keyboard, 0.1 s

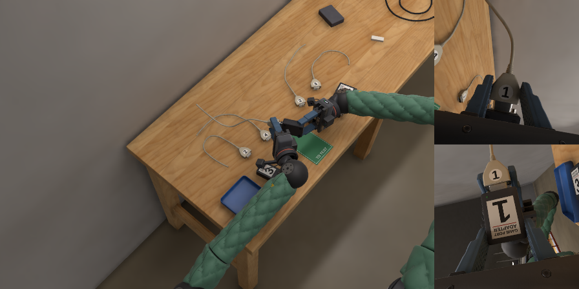R 189 1322 859, -79 -14 -60, -5 98 -16, 49. L 99 1319 870, -23 15 96, 5 -99 17, 38. Camera 1483, -6 85 52, 100 7 0

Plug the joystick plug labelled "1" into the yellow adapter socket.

R> x10 L> d3 s1 x10
